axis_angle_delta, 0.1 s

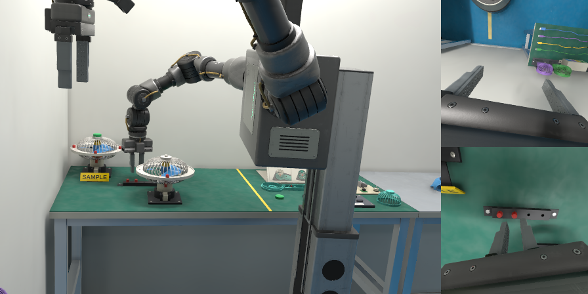R 483 -531 868, 0 0 -100, -92 -39 0, 22. L 498 391 1292, 0 0 -100, 0 100 0, 110. Base. Camera 300 1204 1368, -8 -97 -22, -100 6 7

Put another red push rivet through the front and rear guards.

right position: 0.0 -0.2 -1.8; rotation: -0.48 -0.43 -0.76 0.4
left position: -0.1 0.1 0.0
